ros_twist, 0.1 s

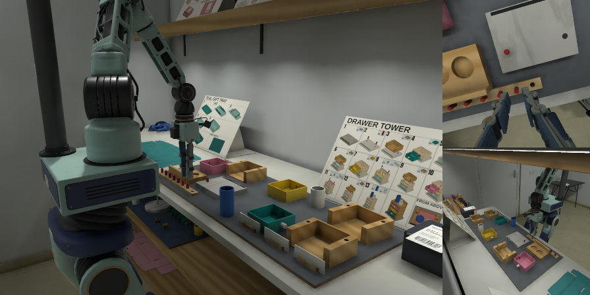R 341 219 81, 1 0 -100, 0 -100 0, 25. Base. Camera -213 -849 466, 53 81 -24, 83 -55 -1

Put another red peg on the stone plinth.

twist: {linear: {x: -0.006, y: 0.001, z: -0.006}, angular: {x: 0.00, y: 0.00, z: 0.00}}
gripper: {position: 0.025}
cmd_vel: {linear: {x: 0.000, y: 0.000}, angular: {z: 0.00}}
